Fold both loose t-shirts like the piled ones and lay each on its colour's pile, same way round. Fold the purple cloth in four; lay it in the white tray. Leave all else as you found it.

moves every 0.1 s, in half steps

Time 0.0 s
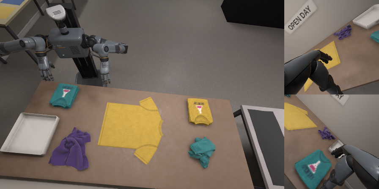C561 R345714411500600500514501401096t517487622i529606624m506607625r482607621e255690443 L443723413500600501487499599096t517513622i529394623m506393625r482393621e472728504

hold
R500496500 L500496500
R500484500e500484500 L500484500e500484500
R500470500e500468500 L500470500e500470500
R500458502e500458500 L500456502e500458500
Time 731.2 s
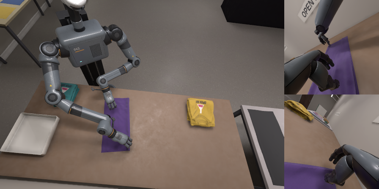C561 R489755296522597490587476457043t517517623i526576625m506577624r485576621e379692347 L454757365510598483453519586044t517485624i526424625m506424625r485423621e500722459

R452486513508524503500t500498500i500503500r500503500 L539480493504518504500t499501500i500497500m500496500r500497500
R436494517509528505500t500497500i500503500m500502500r500503500 L550486490503520506500t499502500i500497500r500497500
R425494521509530505500m500502500r500503500 L556488488503520506500t500502500
R418496527508530503500t500496500i500503500m500503500r500503500 L560490487504520504500t500503500i500497500m500497500r500497500
R418498531508528503500t500498500 L562492485504520504500m500498500e553452514
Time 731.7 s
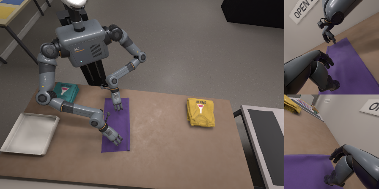C561 R470753302517598492572482433051t517513623i527580625m506581624r484581621e361699351 L468754361502599486469513594051t517487624i527420625m506419625r484419621e512713464

R422500533509528505500t500496500i500504500m500504500r500504500 L560494483505520507500t500504500i500496500m500496500r500496500e549450510
R430500532509528505500t500498500i500502500m500502500r500502500 L554496482505520507500t500502500i500498500m500498500r500498500e541454507
R442502533509528505500t500496500i500504500m500504500r500504500e458506515 L549498480504518504500t500504500i500496500m500496500r500496500e532458500
R453502537507528505500t500498500i500502500m500502500r500502500e470508515 L541500477504516504500t500502500i500498500m500498500r500498500
R465504544508528503500t500496500i500504500m500504500r500504500 L534500466504516504500t500504500i500496500m500496500r500496500
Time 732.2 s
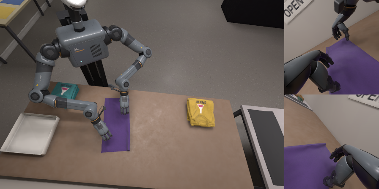C561 R453753311512599495553489416060t516509623i527585625m506585624r484585621e347702356 L481753356495599492484507598060t517491624i527415625m506415625r484415621e523702464

R470508553508528501500t500498500i500502500m500502500r500502500 L531502455504514502500i500498500m500498500r500498500
R473508561508528501500t500496500i500504500m500504500r500504500 L529504445504514502500t500504500i500496500m500496500r500496500
R474510565508530501500t500498500i500502500m500502500r500502500 L525506439504514502500m500498500
R480512564506530501500t500496500i500504500m500504500r500504500 L521508440504514502500t500504500i500496500m500496500r500497500
R485514559506528503500i500502500m500502500r500502500e507526525 L518512446504512502500r500498500
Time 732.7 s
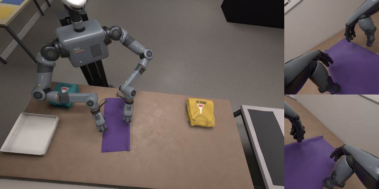C561 R447754327512599497527494404069t516504624i527590625m506590624r484590621e344710364 L488755340491600497497503600070t517496624i528410625m506410625r484410621e525696452

R491516545506526503500t501496500i500503500m500503500r500503500e514522520 L513514457504512502500t500503500i500497500m500497500r500497500
R498520530506524501500i500502500m500502500r500502500e520522516 L504516470502512502500
R508532517504516500500m500502500e523518513 L494528485
R515538506t500499500 L484536496500502500500
R514524502 L488524501
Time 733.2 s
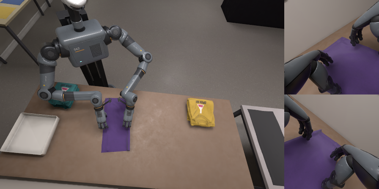C561 R448761333510599499513498401075t517501624i528592625m506592624r483592621e349715368 L487762335490599499504501600074t516499624i528408625m506408625r483408621e522696444

hold
hold
hold
R500506502 L500506500
R500512502 L500512500
R500518502 L500518500
